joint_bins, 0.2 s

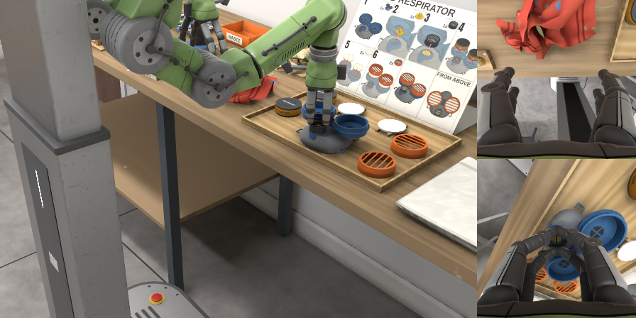R joints 5 -35 75 72 122 146 76, 416 -225 81, 1 0 -100, 75 66 1, 0, tips 18 -5 146, 18 6 146, -18 7 146, -18 -5 146. L joints -9 -55 93 81 105 164 -156, 354 154 147, 0 0 -100, 0 -100 0, 126, tips 18 74 147, 18 -74 147, -18 -74 147, -18 74 147. Torso joints 746. Base. Camera -505 -1108 716, 53 68 -51, 79 -61 0

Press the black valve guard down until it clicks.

128 128 126 129 129 127 129 0 128 128 128 128 129 128 128 128 128 128 128 128 128 128 128 128 128 128 128 255 128 128 128 128 128 128 128 128 128 128 128 128 128 128 128 128
